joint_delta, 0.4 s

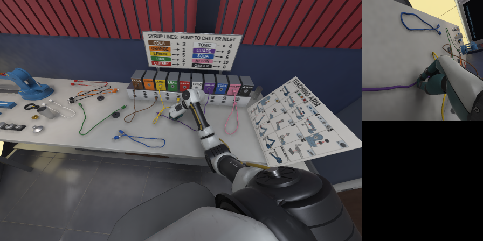R joints 29 15 91 50 -95 -81, 548 -223 18, 32 -2 -95, 7 100 0, 0, tips 14 41 125, 20 49 125, 6 44 72, -10 40 64, -21 39 58. Torso joints 353. Base. Head -25 48. Camera 79 -36 600, 58 -28 -76, -42 -91 1

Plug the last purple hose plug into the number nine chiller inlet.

R434564577564508528500t502515495i500487494m500500495r500500495l501500496 B500500500
